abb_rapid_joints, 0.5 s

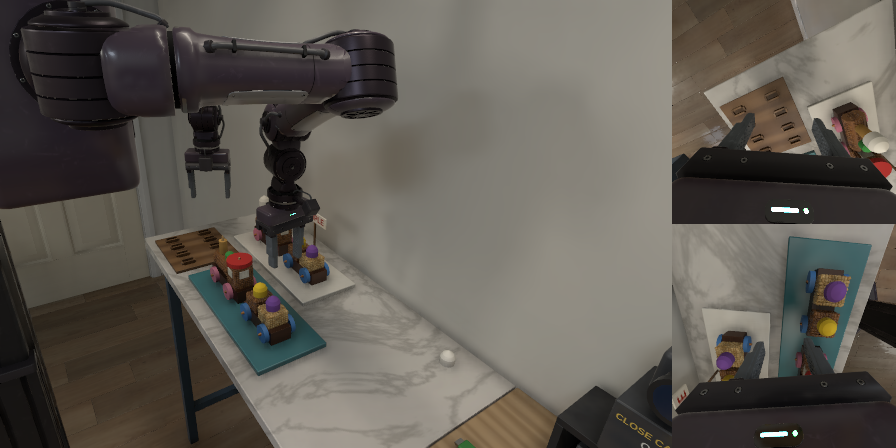R joints 90 16 -114 101 -66 -4 73, 403 -31 130, 0 0 -100, -98 -18 0, 54. L joints 98 74 -123 109 -65 -5 3, 390 371 135, -1 0 -100, 87 -49 0, 80. Torso joints 857. Base. Camera 10 -756 604, 53 73 -43, 82 -57 4
T_ROB_R: MoveAbsJ [90.2,16.3,-114.0,100.8,-66.2,-4.4,73.4], vmax, fine, tool0;
T_ROB_R: g_MoveTo 54.0;
T_ROB_L: MoveAbsJ [98.3,74.1,-123.4,108.6,-65.2,-5.5,3.5], vmax, fine, tool0;
T_ROB_L: g_MoveTo 80.4;
Set_torso [857.5];
Set_base [0.0,0.0,0.0];

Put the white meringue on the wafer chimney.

T_ROB_R: MoveAbsJ [91.8,30.9,-118.8,95.8,-61.9,-1.1,56.6], vmax, fine, tool0;
T_ROB_L: MoveAbsJ [98.5,74.3,-123.3,108.7,-65.5,-5.4,3.4], vmax, fine, tool0;
Set_torso [855.3];
Set_base [0.0,-0.2,0.0];
